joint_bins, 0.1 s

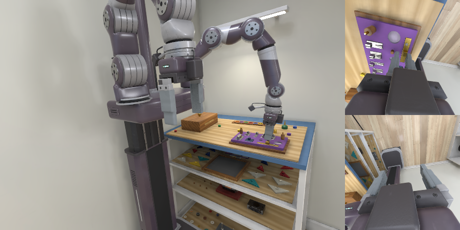R joints 12 -2 23 121 0 38 -12, 332 -247 315, 0 0 -100, 0 -100 0, 94. L joints 17 46 30 91 -5 19 -11, 395 298 71, -10 0 -99, 2 -100 0, 20. Torso joints 872. Base. Camera 566 -549 405, -66 72 -23, 75 65 -11

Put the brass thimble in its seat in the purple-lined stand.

128 128 128 128 128 128 128 255 140 128 126 125 129 131 124 136 128 128 128 128
